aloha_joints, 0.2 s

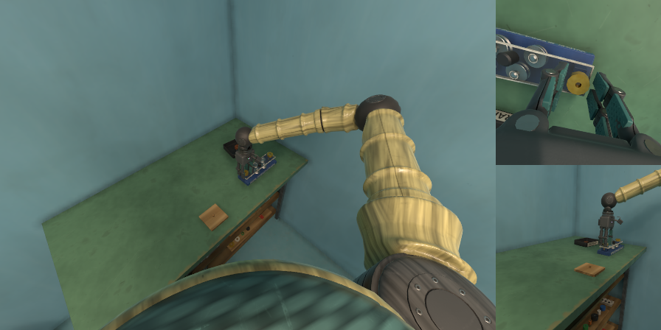R joints 89 47 64 95 86 63 -151, 757 -270 75, 1 1 -100, -35 94 0, 42. Torso joints 848. Base. Camera 125 -31 846, 63 -26 -73, -37 -93 0
[1.550, 0.812, 1.123, 1.667, 1.507, 1.103, -2.628, 0.37, 0.848, 0.000, 0.000, 0.000]

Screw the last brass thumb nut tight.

[1.551, 0.811, 1.121, 1.665, 1.510, 1.103, -2.660, 0.37, 0.847, 0.000, 0.000, 0.000]
